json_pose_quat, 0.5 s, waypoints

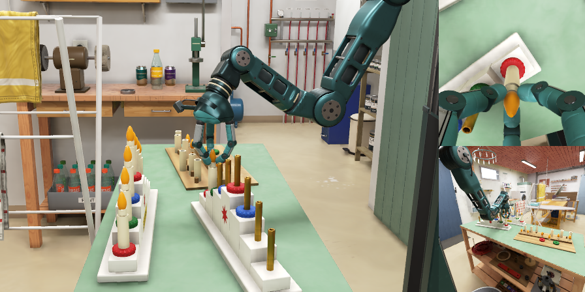R 495 193 141, 1 2 -100, -67 -74 -2, 14, tips 0 -16 152, 14 8 152, -13 7 152. Base. Camera 343 1350 479, 11 -96 -25, -99 -12 1
{"arm": {"position": [0.495, 0.193, 0.141], "rotation": [0.010, -0.932, 0.361, 0.000], "gripper": 0.014, "thumb": [0.000, -0.016, 0.152], "index": [0.014, 0.008, 0.152], "middle": [-0.013, 0.007, 0.152]}, "base": [0.000, 0.000, 0.000]}

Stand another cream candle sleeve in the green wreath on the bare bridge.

{"arm": {"position": [0.522, 0.161, 0.200], "rotation": [0.008, -0.932, 0.363, 0.000], "gripper": 0.036, "thumb": [0.000, -0.026, 0.152], "index": [0.022, 0.013, 0.152], "middle": [-0.023, 0.013, 0.152]}}
